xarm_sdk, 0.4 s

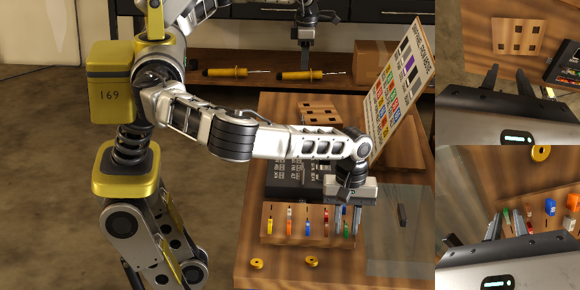R 468 -358 39, 0 0 -100, -99 13 0, 26. L 460 327 168, 0 0 -100, -13 -99 0, 39. Base. Camera 160 -1653 913, 2 89 -46, 100 -2 0
right.set_servo_cartesian([468.0, -358.4, 39.1, 180.0, 0.0, -97.6])
right.set_gripper_position(199)
left.set_servo_cartesian([459.8, 327.3, 168.1, -179.9, -0.1, -7.6])
left.set_gripper_position(299)
base.move(0.0, 0.0, 0.0)

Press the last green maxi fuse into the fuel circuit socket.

right.set_servo_cartesian([468.0, -358.4, 39.2, 179.9, 0.0, -97.6])
right.set_gripper_position(0)
left.set_servo_cartesian([459.8, 327.2, 168.3, -179.9, -0.1, -7.6])
